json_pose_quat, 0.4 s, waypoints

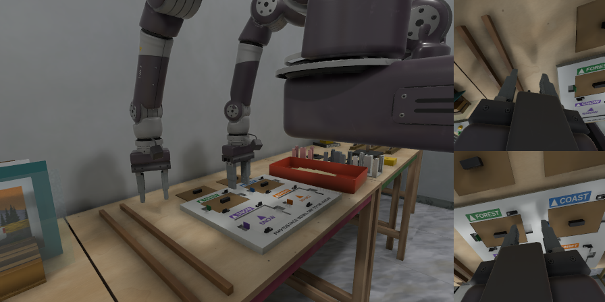R 437 -42 50, -1 0 -100, 0 -100 0, 49. L 514 205 60, -1 1 -100, -45 -89 0, 48. Base. Camera -60 475 300, 71 -67 -20, -69 -72 -3
{"right": {"position": [0.437, -0.042, 0.050], "rotation": [0.002, -1.000, 0.001, 0.004], "gripper": 0.049}, "left": {"position": [0.514, 0.205, 0.060], "rotation": [0.001, -0.972, 0.233, 0.007], "gripper": 0.048}, "base": [0.000, 0.000, 0.000]}

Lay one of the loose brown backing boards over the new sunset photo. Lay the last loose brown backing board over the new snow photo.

{"right": {"position": [0.543, -0.139, 0.043], "rotation": [-0.002, -1.000, 0.001, 0.002]}, "left": {"position": [0.551, 0.070, 0.043], "rotation": [0.002, -0.997, 0.079, 0.006]}}
